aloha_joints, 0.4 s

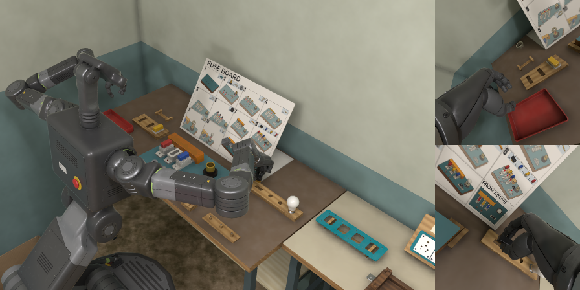R joints 119 69 -121 112 66 -49 47, 509 -316 81, 1 0 -100, 99 11 0, 13, tips 15 32 124, 23 59 125, 7 60 125, -10 42 56, -22 41 51. L joints 145 104 -116 130 78 -80 28, 362 408 171, 0 -1 -100, -100 0 0, 30, tips 15 -24 124, 24 -70 125, 7 -70 125, -10 -40 66, -22 -39 60. Torso joints 223. Base. Camera -507 -1193 1272, 53 58 -62, 74 -67 1
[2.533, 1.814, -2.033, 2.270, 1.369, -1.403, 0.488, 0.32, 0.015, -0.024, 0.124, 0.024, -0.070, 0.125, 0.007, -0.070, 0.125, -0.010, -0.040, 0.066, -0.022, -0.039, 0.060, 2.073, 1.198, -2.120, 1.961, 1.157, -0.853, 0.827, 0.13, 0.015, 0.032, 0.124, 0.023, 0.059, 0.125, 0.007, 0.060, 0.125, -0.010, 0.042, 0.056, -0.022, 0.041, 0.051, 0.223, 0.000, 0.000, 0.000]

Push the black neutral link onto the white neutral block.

[2.532, 1.814, -2.033, 2.270, 1.369, -1.403, 0.488, 0.32, 0.015, -0.024, 0.124, 0.024, -0.070, 0.125, 0.007, -0.070, 0.125, -0.010, -0.040, 0.065, -0.022, -0.039, 0.060, 2.090, 1.265, -2.049, 1.958, 1.654, -0.803, -0.009, 0.00, 0.017, 0.052, 0.116, 0.021, 0.048, 0.121, 0.006, 0.051, 0.121, -0.011, 0.042, 0.057, -0.021, 0.041, 0.051, 0.223, 0.000, 0.000, 0.000]
